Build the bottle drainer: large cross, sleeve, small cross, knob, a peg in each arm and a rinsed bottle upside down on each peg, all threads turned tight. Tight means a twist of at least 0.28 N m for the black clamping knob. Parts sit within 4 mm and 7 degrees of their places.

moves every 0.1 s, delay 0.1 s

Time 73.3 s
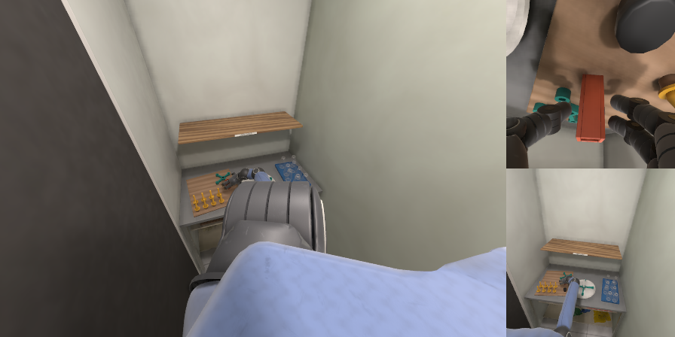C538 R451729493446572544437500422050t500463676i515535678m485535678e541672352 E423538

hold
hold
Rt500504500i500496500m500496500
R500499499499500500500t500505500m500495500
Rt500505500i500495500m500495500
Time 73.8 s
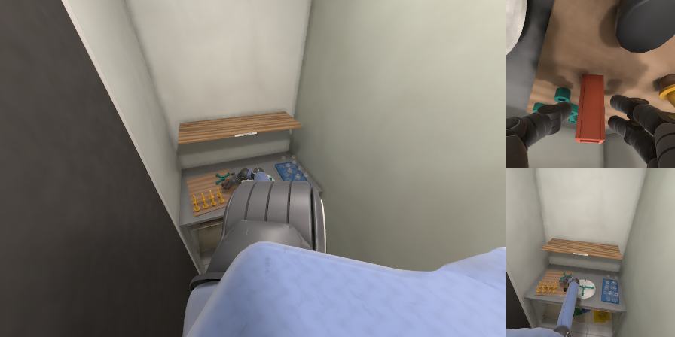C538 R451729493446572544437500422048t500464676i515534678m485534678e541672353 E423538

Rt500505500i500496500m500495500
Rt500505500i500496500m500495500
Rt500505500i500496500m500495500
Rt500504500i500496500m500495500
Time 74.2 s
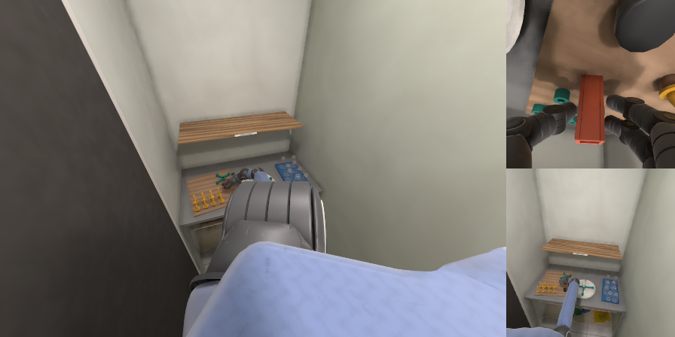C538 R451729493446572543437499422034t500472676i515528678m485527678e540672353 E423538

Rt500504500i500496500m500495500
Rt500499500i500496500m500499500
Rt500501500i500501500m500499500
Rt500509497i500495498m500493498
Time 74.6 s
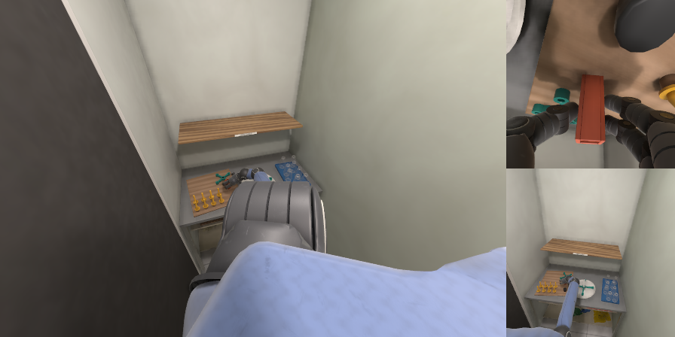C538 R451729493446572543437499422029t500474677i515525678m485525678e540672353 E423538

Rt500517494i500490497m500488496
R501496499t500522492i500484495m500483494
R502489499t500520492e497500502
R506481499501502500500i500484495m500483494
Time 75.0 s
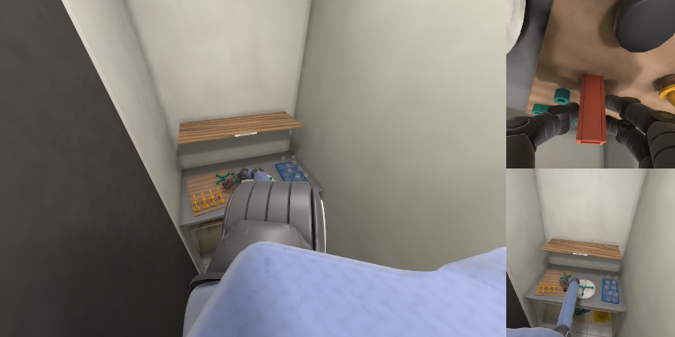C538 R451729493446572543437499422026t500476676i515525677m485524678e541672353 E423538

R518474501500505500500
R531470502499508500500
R539467503499510500500e514498495
R543467502499511500500e513499493
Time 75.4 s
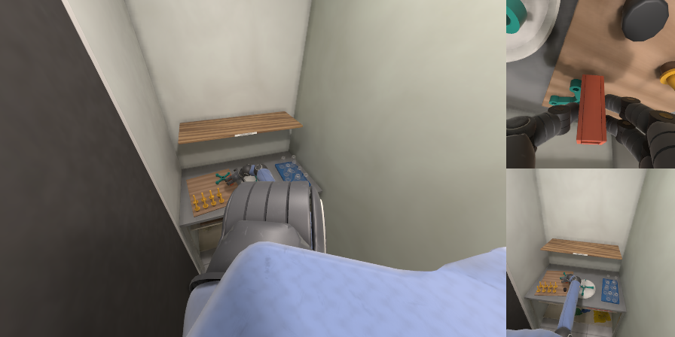C538 R459718494449572547432499427025t500476676i515524677m485524678e545672351 E423538

R544465501500511500500e514498494
R543465500500511499500e515497495
R543464499500511499500e515496497
R543463499500512499500e514495499
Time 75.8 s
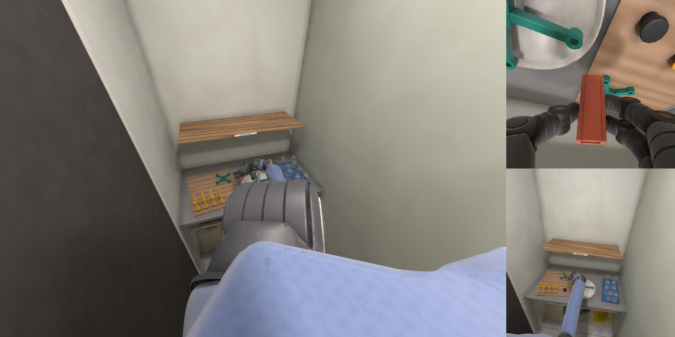C538 R478704495458573554421499439025t500476676i515524677m485524678e551672347 E423538

R544465500500512499500e512495500
R544467501500513499500e511495501
R544475506500514499500e509496500
R540485510501513500500e506497499
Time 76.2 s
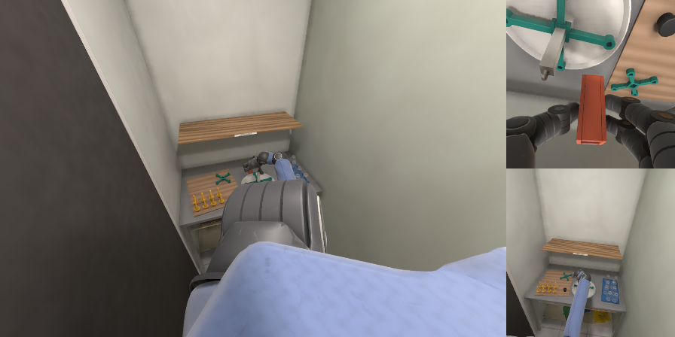C538 R500687496471573562409500458025t500476676i515524677m485524678e558670345 E423538

R528494511501510501500
R517499508501507501500
R507500504
R502499500
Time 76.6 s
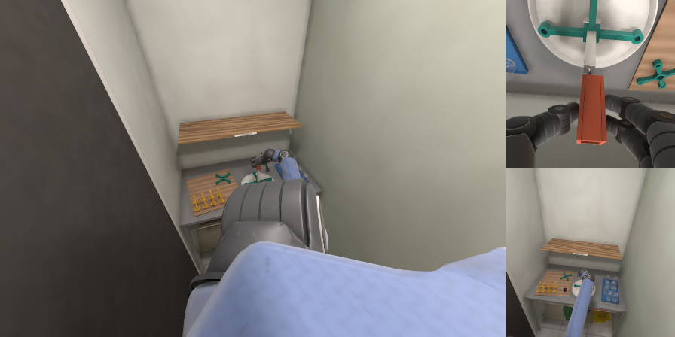C538 R511685500478572566405499469025t500476676i515524677m485524678e559670344 E423538

hold
hold
hold
hold
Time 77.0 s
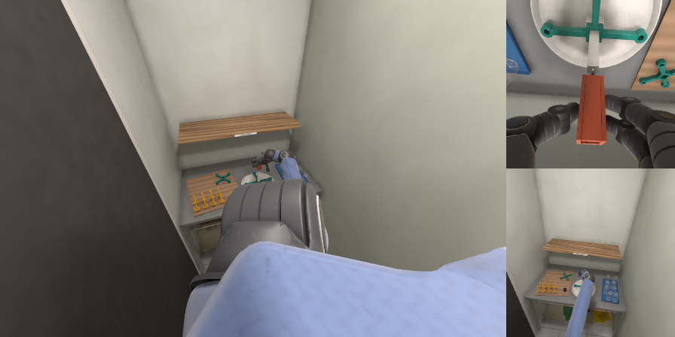C538 R512686500479572566405500470025t500476676i515524677m485524678e559670344 E423538

R499499499
hold
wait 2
R500506501499499500500
R500513503498498501500
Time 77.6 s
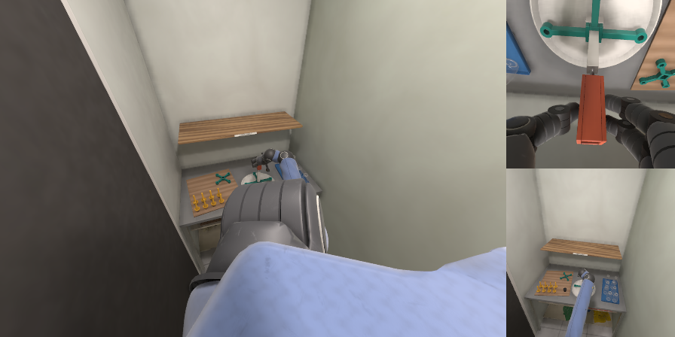C538 R511686500479572566405500470025t500476676i515524677m485524678e559670344 E423538

R500515503
R500513501499499500500
R500511499
R500508499
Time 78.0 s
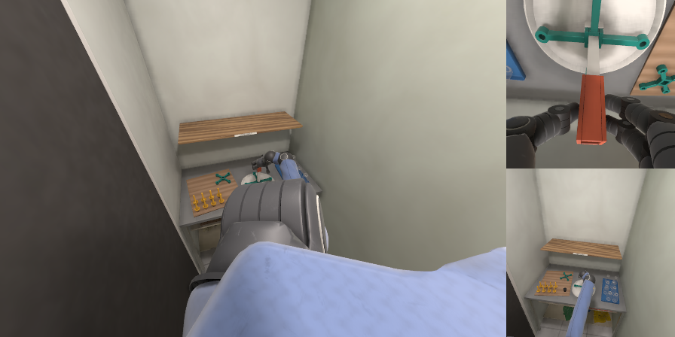C538 R511693502477573564405498468025t500476676i515524677m485524678e559670344 E423538

R500505499
Re496502501
hold
hold
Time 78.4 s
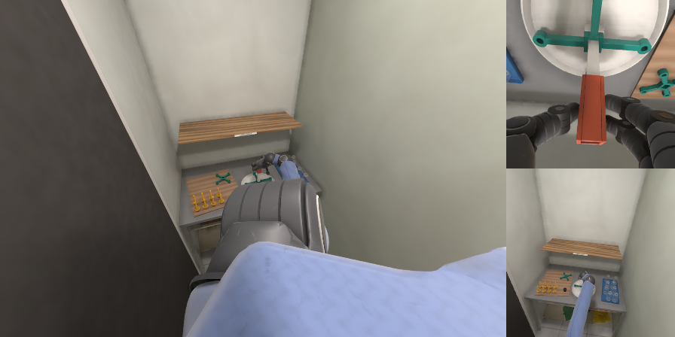C538 R511695502477573564405498468025t500476676i515524677m485524678e559670344 E423538

hold
hold
R500507498
R500519498
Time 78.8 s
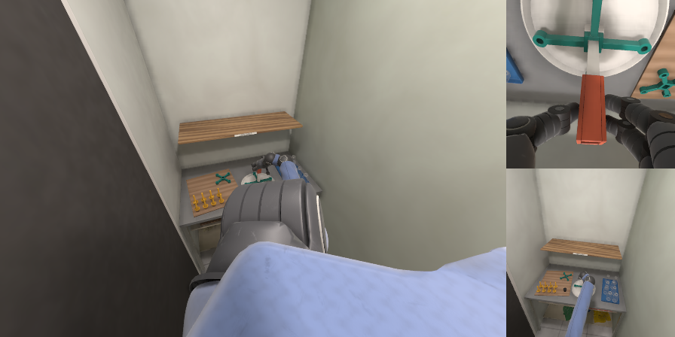C538 R511696502477573564405498468025t500476676i515524677m485524678e559670343 E423538

R500532499501499501500
R499538498
R500534498e497505492
R500526499501500500500e496504495
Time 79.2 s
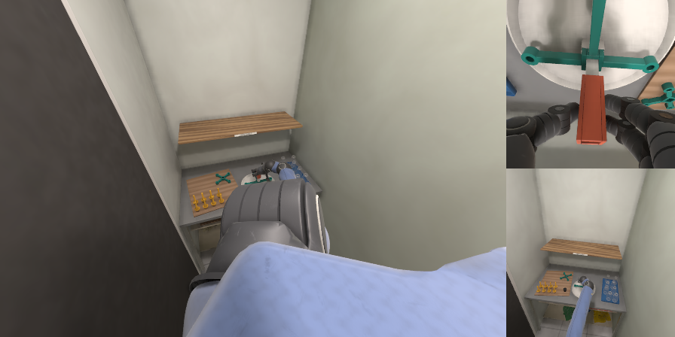C538 R511711501476573564406498467025t500476676i515524678m485524678e560672340 E423538

R499517499e497502499
R499511498
R500505499
hold
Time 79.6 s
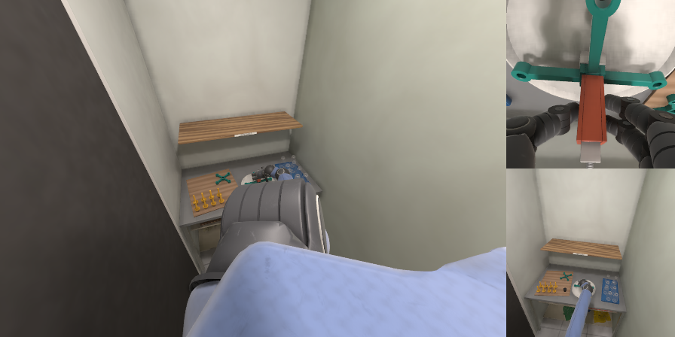C538 R512718502476572565406498467025t500477676i515524677m485524678e559674337 E423538

R500501499
hold
Rt500514495i500488496m500486496
R500500499t500505499i500496499m500495499
Rt500499500i500501500m500501500
Rt500498500i500502500m500502500
Rt500497500i500503500m500503500
R499498499t500496500i500504500m500504500
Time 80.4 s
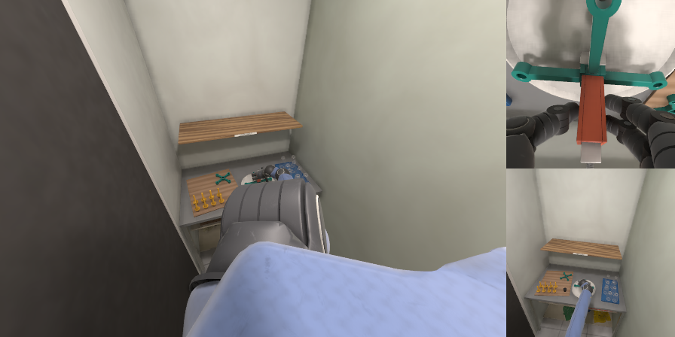C538 R512718502476572564406498467029t500474676i515526678m485526678e559674337 E423538

Rt500488500i500512500m500512500
R500496497t500485500i500513500m500514500
R501494496
R503488493i500505500
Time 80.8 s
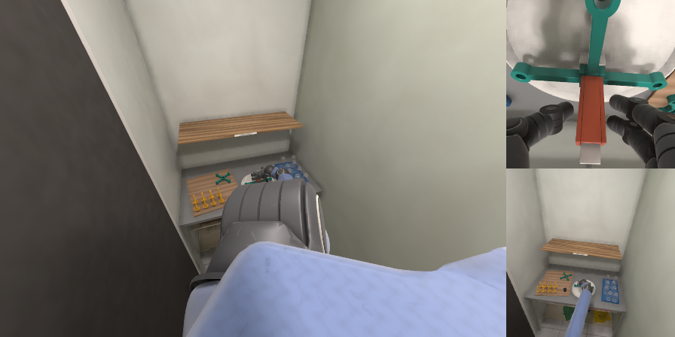C538 R511718501476573564406498467051t500463676i515536678m485536678e559674336 E423538

R504481489
R504470483
R503462483499500500500e501499501
R493469506497503499500e489494523
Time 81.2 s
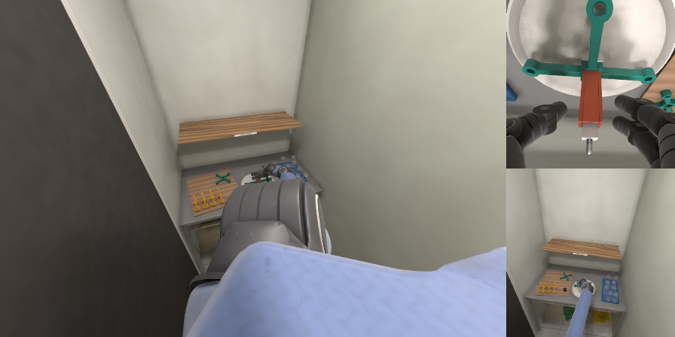C538 R513708495476573565406498467061t500458676i515541678m485541678e561674333 E423538

R480483532496505499500e478488547
R467496544493506498500e468482560
R460505542489506496500e461478564
R452507534487505494500e453475564
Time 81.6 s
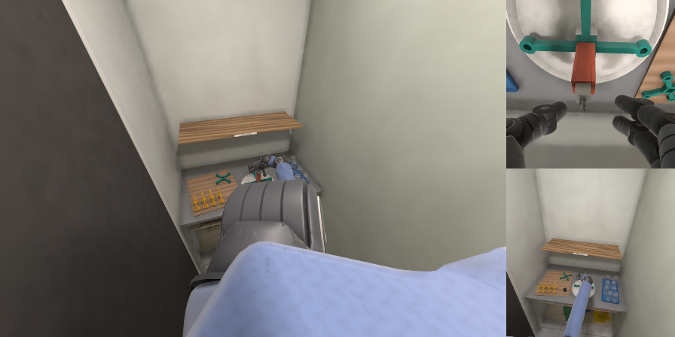C538 R505702507481577561404497473061t500457676i515541678m485541678e553670349 E423538

R449509522486503492500e448475558
R446509512487502490500e446475551
R445510506488502490500
R447512502489502492500
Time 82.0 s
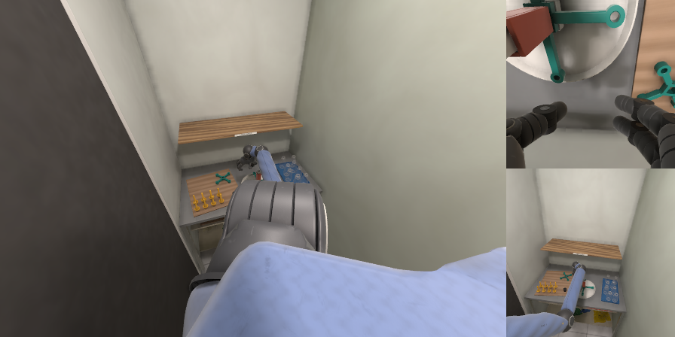C538 R483708517493589545403504478061t500457676i515541678m485541678e532660373 E423538

R448512501490501494500
R448512501490501496500
R450512500490502499500
R453511499491503502500
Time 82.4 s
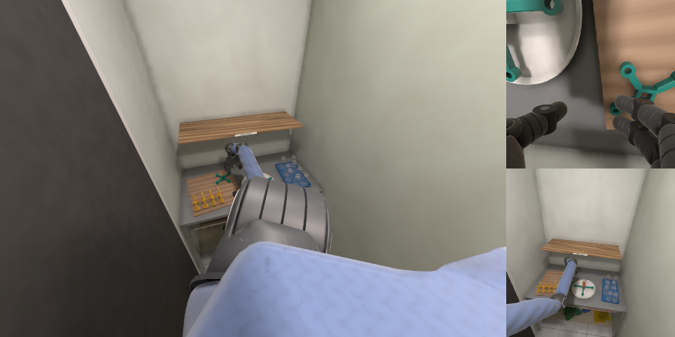C538 R460715518504595530403510479061t500457676i515541678m485541678e510650386 E423538

R455511498492502505500
R460511498492502506500
R469509500493502504500
R480504501496501502500
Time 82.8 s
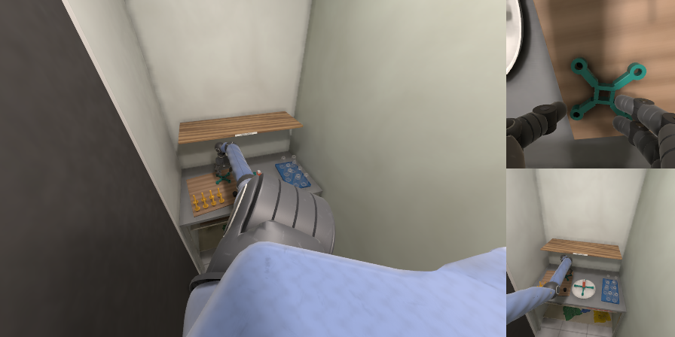C538 R440722518500599516402503482061t500457676i515541678m485541678e492639394 E423538

R492499500
R499497498500500501500
hold
hold
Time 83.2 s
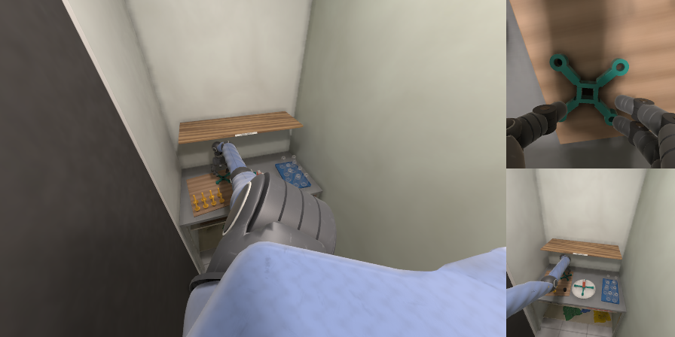C538 R435724519498599512401500483061t500457676i515541678m485541678e486633398 E423538

R501506496
R501516496
R501523496501501501500
R501524496
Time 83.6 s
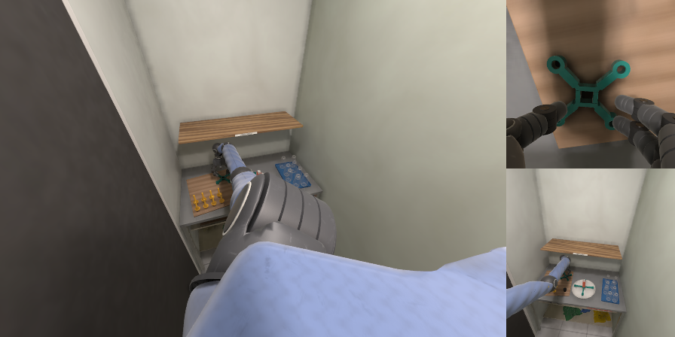C538 R435728518498599512401500483061t500457676i515541678m485541678e486633398 E423538

R501521496
R501514497
R501505497
hold
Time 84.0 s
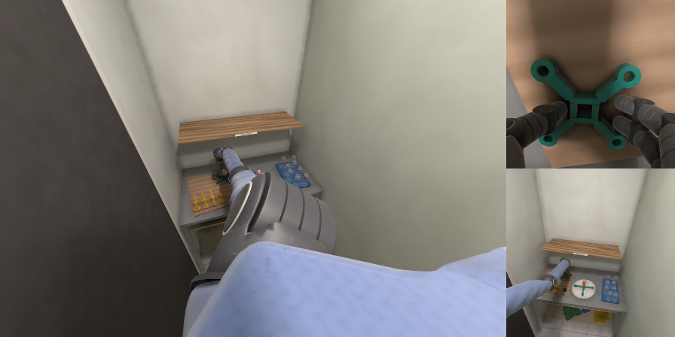C538 R435737518497599512401499484061t500457676i515541677m485541678e484632398 E423538

Ri500501502
hold
Rt500504501i500497502m500495500
R501501496i500496501
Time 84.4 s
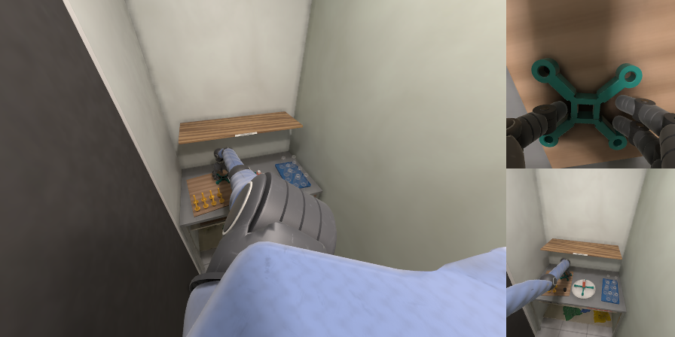C538 R435737519496599512401498484062t500458676i515542677m485541678e484631400 E423538

R501500496t500505500m500495500
Rt500506500m500494500
R501500496t500506500i500495501m500494500
Rt500505500m500494500
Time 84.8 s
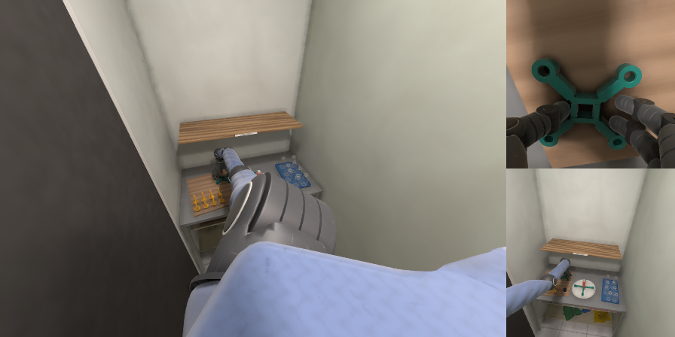C538 R435737519496599512401498484054t500462677i515541678m485536678e484631399 E423538

Rt500500499i500495500m500494499
Rt500499500i500495500m500499500
hold
hold
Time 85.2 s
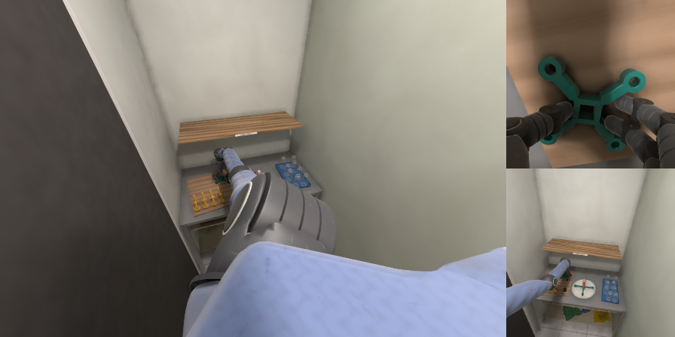C538 R435737519496599512401498484049t500465677i515540678m485531678e484632399 E423538

Ri500495500
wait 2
R501499496t500506499m500495499
R501498496t500515496i500488498m500488497
R502497497t500523492i500481496m500482494
Rt500523492i500479495m500482494
R501495496500500499500t500523492i500480495m500480494
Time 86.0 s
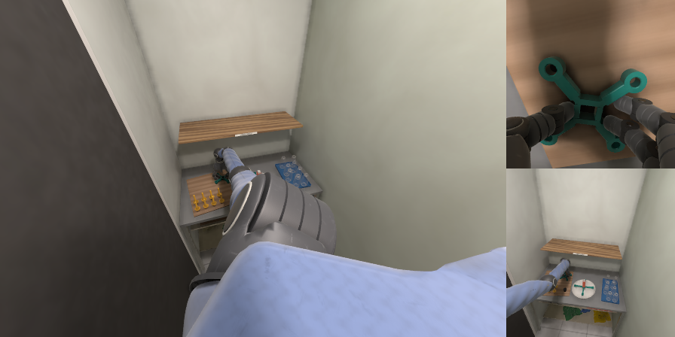C538 R435737518497599512401499484042t500469676i515538678m485528678e485632398 E423538

R500493496
R500491496
R501490496i500481496
R501488497
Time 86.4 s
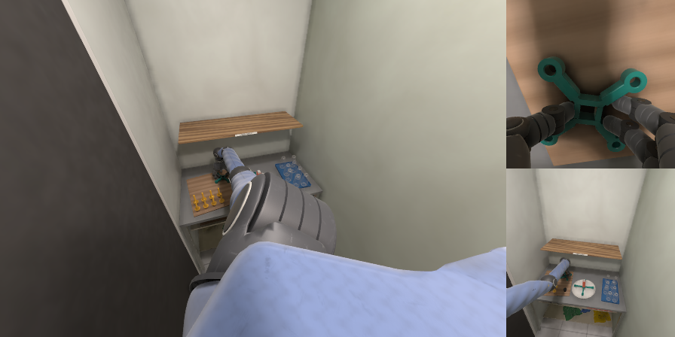C538 R435735518498599512401500484041t500469676i515537678m485528678e485633398 E423538

R501488497
R501492497
hold
hold
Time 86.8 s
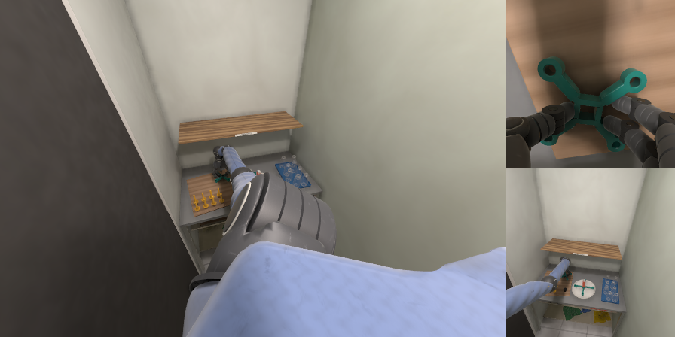C538 R435732518498599512401500484041t500469676i515537678m485528678e486633397 E423538

R507496499502505500500
R516493501504511500500
R526487499505517499500
R533479497506522498500
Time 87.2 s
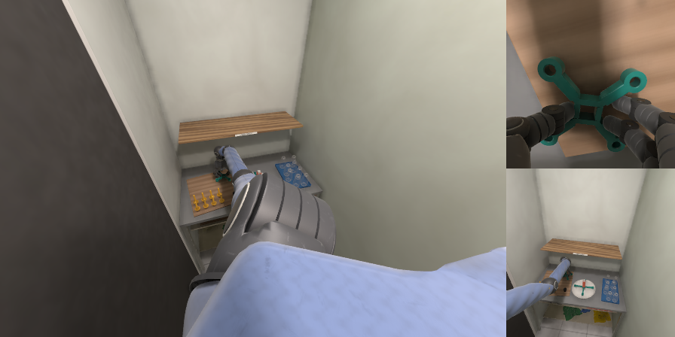C538 R439731519499599515400500492041t500469676i515537678m485528678e490637395 E423538

R538472492507525499500
R539466488508525499500
R540462485507524499500
R539461485505522499500
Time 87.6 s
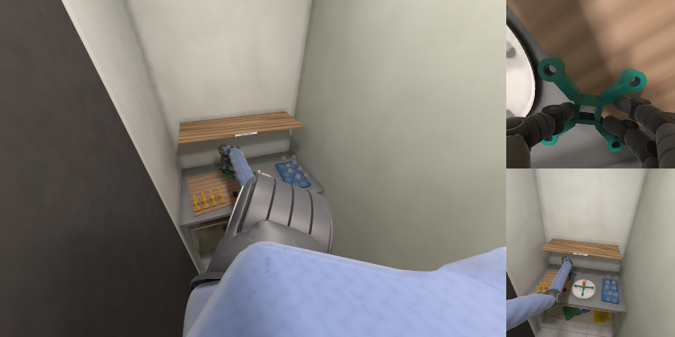C538 R455720517508597524404501528041t500469676i515537678m485528678e501652385 E423538

R540462485504521500500
R541462485503520501500
R542464485502518502500
R544465487502517503500
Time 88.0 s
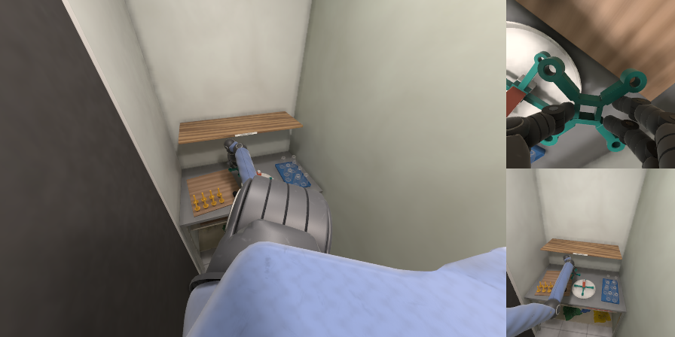C538 R473703511515595527418497557041t500469676i515537678m485528678e506661375 E423538

R546469488500518504500
R550473489498519505500
R550486489495520506500
R551498489492521507500
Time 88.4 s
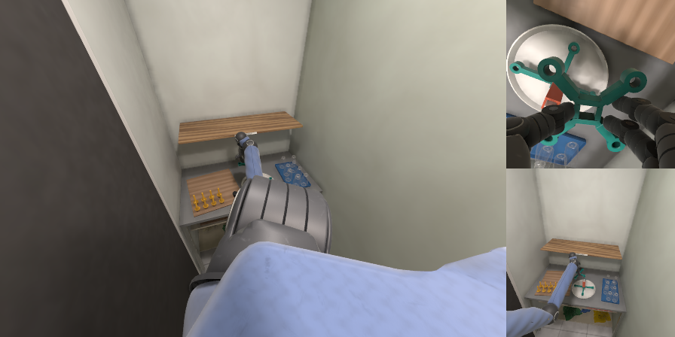C538 R493690506515596524436491577041t500469676i515537678m485528678e506665370 E423538

R540506491492518505500
R525509493494514502500
R511506495496508500500
R503501497
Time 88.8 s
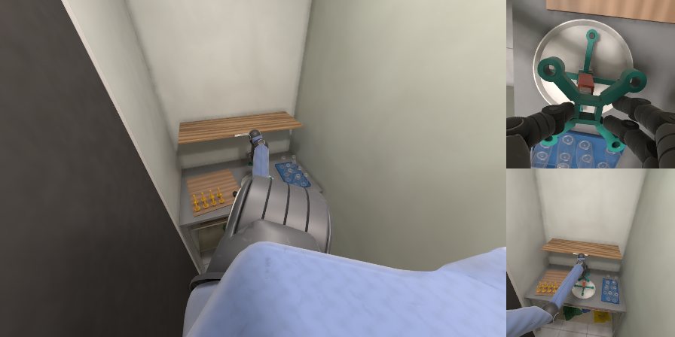C538 R510693502511599510460495592041t500469676i515537678m485528678e506664371 E423538

hold
hold
hold
hold
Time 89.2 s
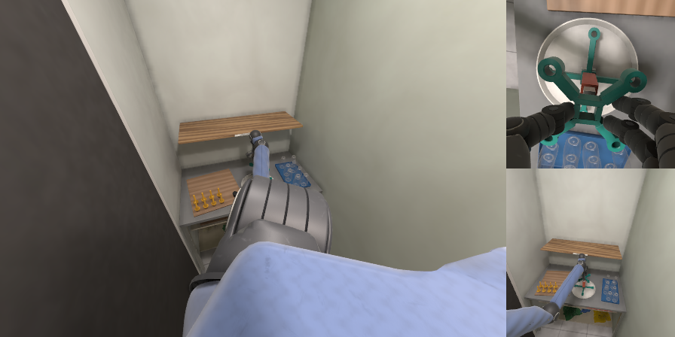C538 R511693501512599508462496593041t500469676i515537678m485528678e507664372 E423538

R501498499
R502498499
hold
hold
R499505498
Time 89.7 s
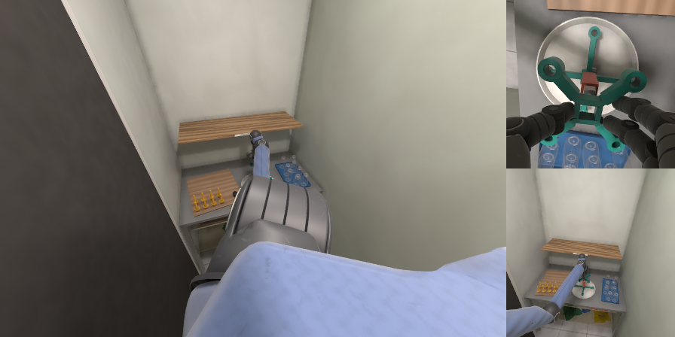C538 R511693502512599508462497592041t500469676i515537678m485528678e507664372 E423538

R498512499
R498514499
R499513499
R499512498
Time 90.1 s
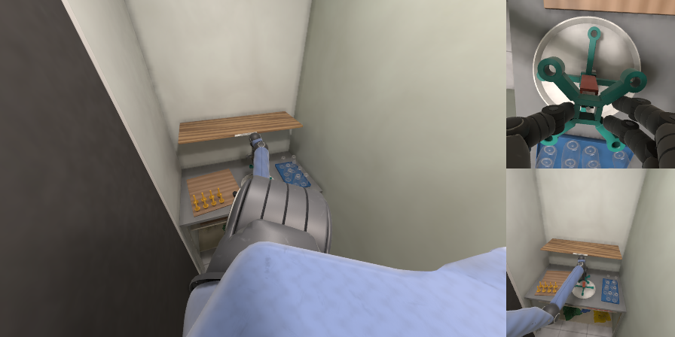C538 R510699502512599508462497592041t500469676i515537678m485528678e508665371 E423538

R500510498500499501500
R500508499500498501500
R500506499500498500500
R500503498
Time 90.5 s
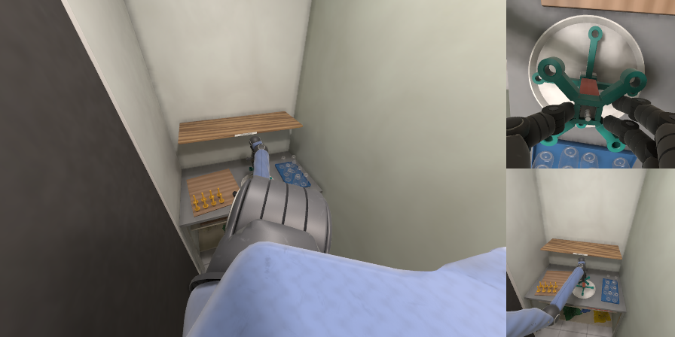C538 R510704502511599508460497592041t500469676i515537678m485528678e509666370 E423538

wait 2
Rt500512497i500490498m500490497
R500498499t500499500i500499500m500499500
Rt500499500i500501500m500501500
Rt500498500i500503500m500503500
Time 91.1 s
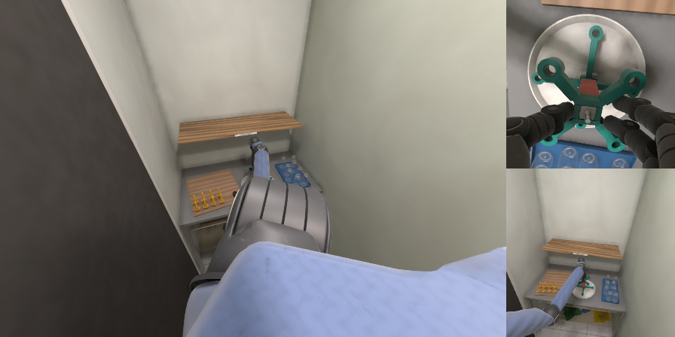C538 R510704502511599508460497592044t500467676i515538678m485529678e509666370 E423538

Rt500497500i500504500m500504500
R501498498t500491500i500508500m500512500
R501496498t500491500i500508500m500511500
R501493499t500494500i500503500
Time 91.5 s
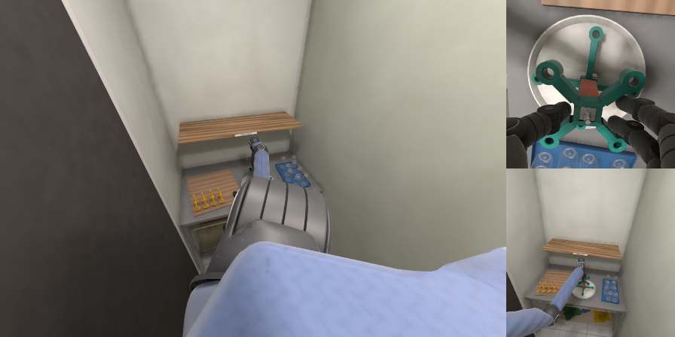C538 R510704501511599508460497592060t500459676i515545678m485539678e509666369 E423538

R501487499i500498500m500503500
R500481497501498500500i500495500
R491478491502492501500i500496500
R480481485503484501500e479506492
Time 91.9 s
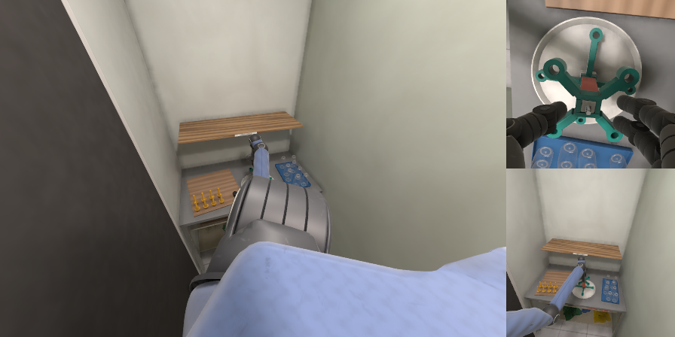C538 R509699501511599510457496590063t500457676i515543678m485542678e508666370 E423538

R472492478504476499500e477511483
R467503474504470497500
R467508473503469496500
R468510474501468495500
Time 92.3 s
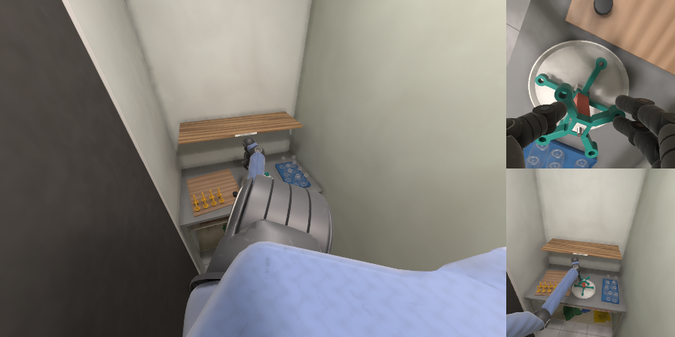C538 R495698490507598520422493562062t500457676i515542678m485542678e496674358 E423538

R468512476499468494500
R468515478497469495500
R467521479494469496500
R467525479492469497500
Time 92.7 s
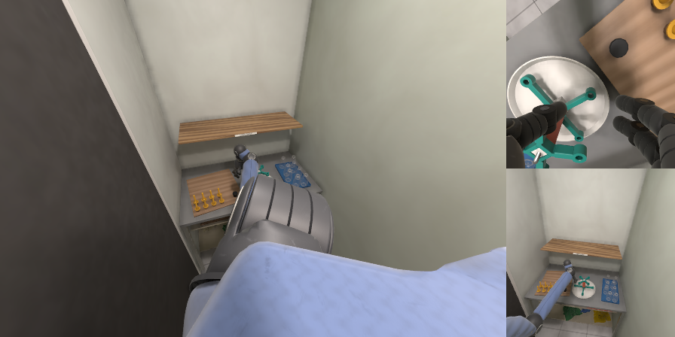C538 R482704482505598520403500524062t500457676i515542678m485542678e489677352 E423538

R469527480489470499500
R471527481487473500500
R478519485489481501500
R486511489493488501500e482490509
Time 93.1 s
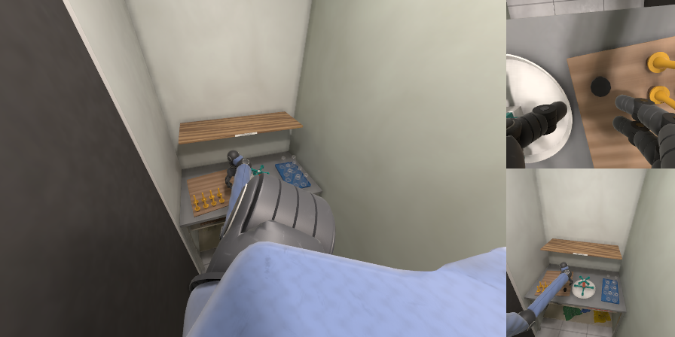C538 R468717473501600505402502481062t500457676i515542678m485542678e476675350 E423538

R494503493496494501500e491493508
hold
R502497499500500500500
hold
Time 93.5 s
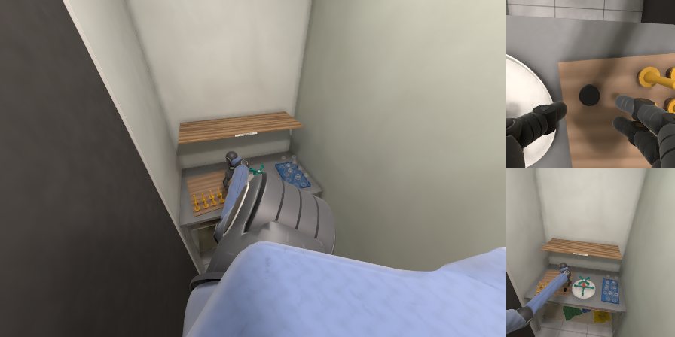C538 R465719471500600500404500473062t500457676i515542678m485542678e469672352 E423538

hold
hold
R501508499t500502500i500498500m500498500
R501518498t500512498i500490498m500491498
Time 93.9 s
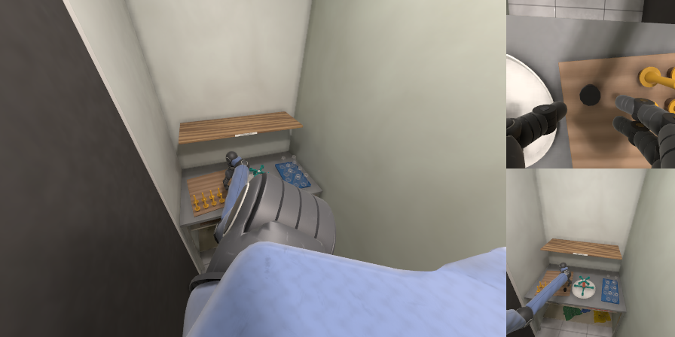C538 R465719471500600500404500473062t500457676i515542678m485542678e470672352 E423538

R501525498t500504500i500496500m500497500
R501527498500500500500t500514497i500488498m500488498
R501523498t500495501i500503501m500502501
R500516498
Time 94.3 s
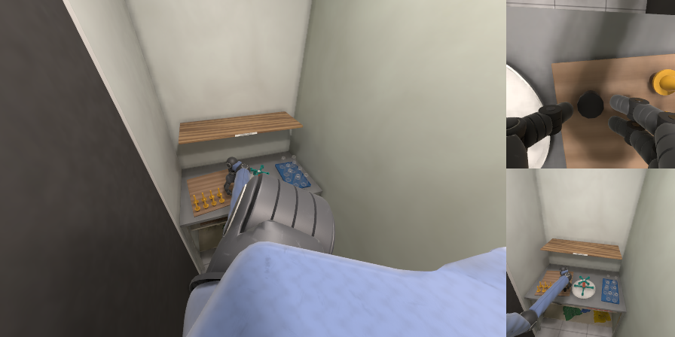C538 R466731471501600500404500473042t500468675i515532677m485533677e478675351 E423538

R501507498t500492502
hold
hold
R500498499
